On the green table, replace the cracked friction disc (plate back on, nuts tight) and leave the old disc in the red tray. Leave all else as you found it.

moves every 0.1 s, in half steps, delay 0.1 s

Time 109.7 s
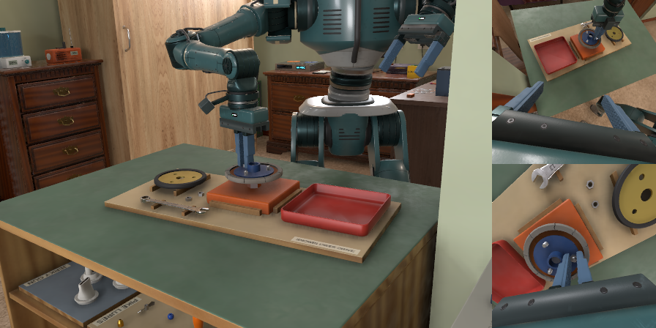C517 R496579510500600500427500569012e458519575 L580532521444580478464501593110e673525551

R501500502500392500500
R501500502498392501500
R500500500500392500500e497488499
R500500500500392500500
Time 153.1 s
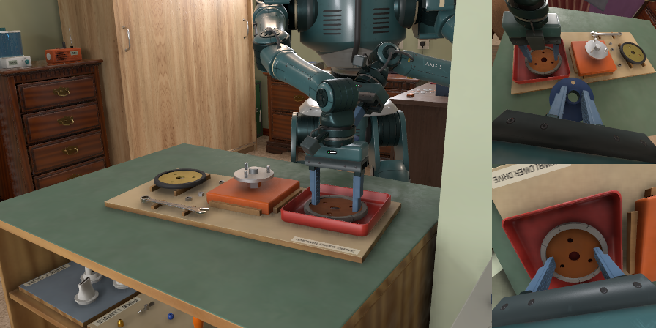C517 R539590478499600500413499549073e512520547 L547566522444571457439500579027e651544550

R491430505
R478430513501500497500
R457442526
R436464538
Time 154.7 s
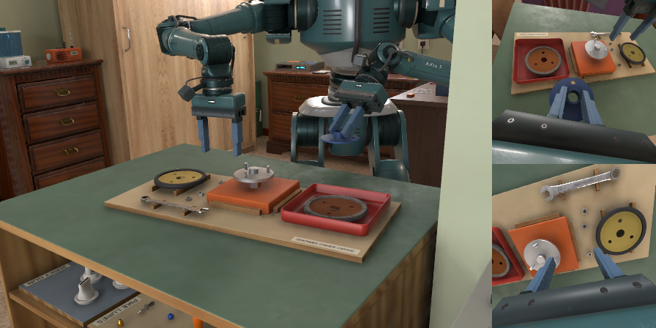C517 R480572514500600500413500550073e450511583 L547566522444571457439500579027e651544550

R412508552
R426518544
R445530533500502500500
R464536521
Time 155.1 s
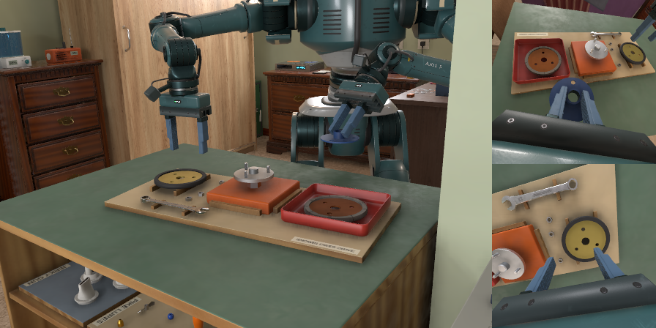C517 R461574525500600500413500550073e444508597 L547565522444571457439500579027e651544550

R483534510
R495524503
R500512500
hold
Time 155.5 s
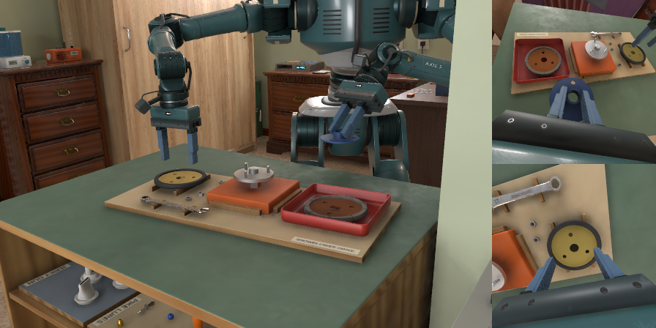C517 R457580528501600500414500551073e443509600 L547566522444571457439500579027e651544550

hold
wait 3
R500508500
R500518500500498500500
R500528500
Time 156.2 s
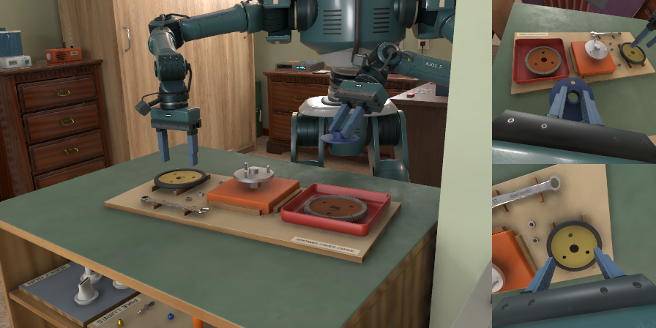C517 R457581528500600500414500551073e443510600 L547565522444571457439500579027e651544550

R499534498501498502500
R499532498
R500524500
R500514500
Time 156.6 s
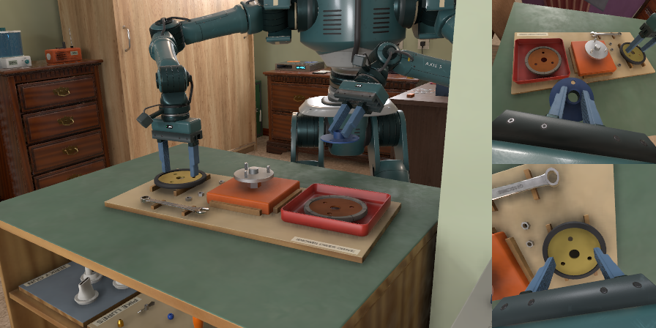C517 R457588528500600501413499549073e444512599 L547566522444571457439500579027e651544550

R500508500500500500513
R500504500
hold
hold
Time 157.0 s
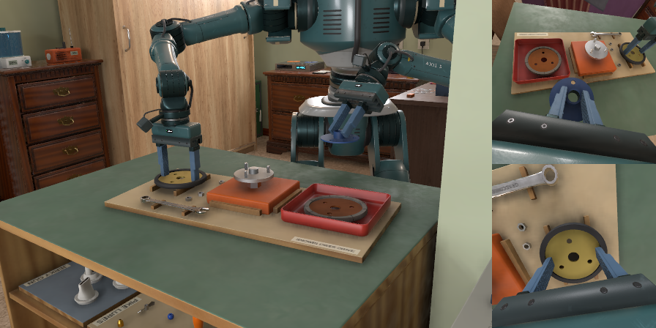C517 R457590528500600501413499550082e444513598 L547565522444571457439500579027e651544550

R501504502500500500500
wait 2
R501500502
R503492501
R508478498
R511460491
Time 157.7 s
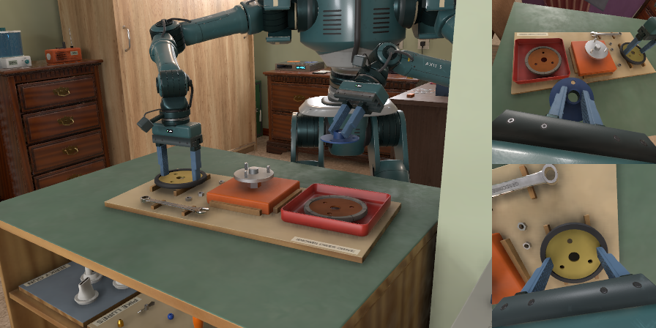C517 R457590528500600501413499549083e444512599 L547566522444571457439500579027e651544550

R522444487
R533436481e502482487
R549442473e507482473
R561452466e515492459
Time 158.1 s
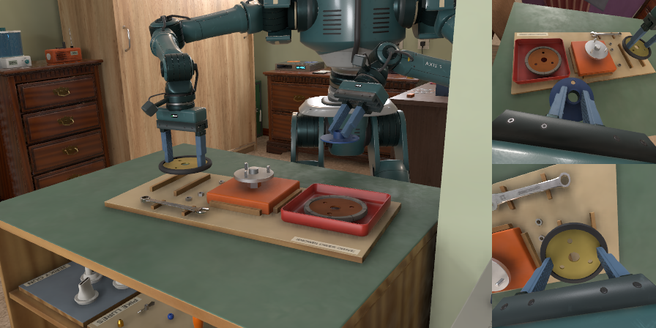C517 R461579525500600501413500550083e444510597 L547565522444571457439500579027e651544550

R573470459 Le499504503
R582484454
R585494452
R587498451
